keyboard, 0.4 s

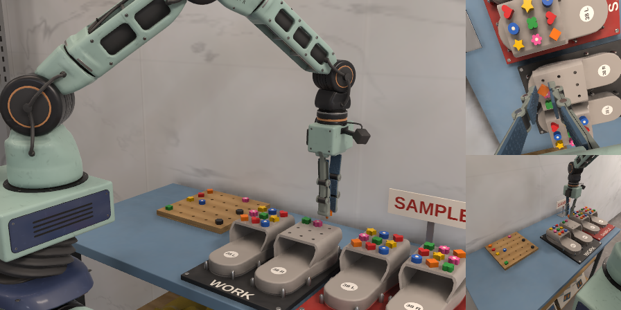R 205 395 1091, -1 100 0, -61 -1 -79, 22. Base. Camera 536, 0 25 97, 100 1 0

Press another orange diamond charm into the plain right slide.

> d4 f4 s5 x10
